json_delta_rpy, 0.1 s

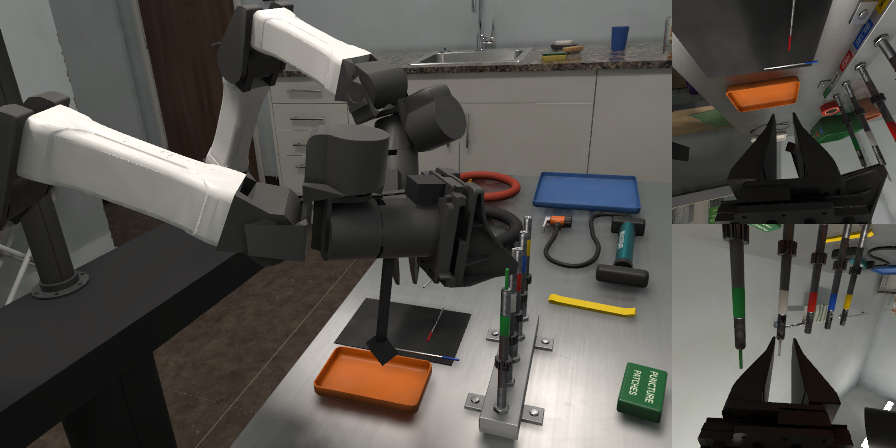R 657 58 175, 72 68 -16, -69 73 2, 20. L 522 121 104, 22 -58 -78, 97 20 13, 20. Camera 773 -459 449, -47 79 -39, 87 48 -8

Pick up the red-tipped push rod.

{"right": {"position": {"x": -7.7, "y": -2.0, "z": 5.5}, "rotation": {"roll": 2.1, "pitch": 1.4, "yaw": -1.1}, "grip": 0.30}, "left": {"position": {"x": 5.9, "y": 12.2, "z": -7.8}, "rotation": {"roll": -0.4, "pitch": 1.2, "yaw": -1.6}}}
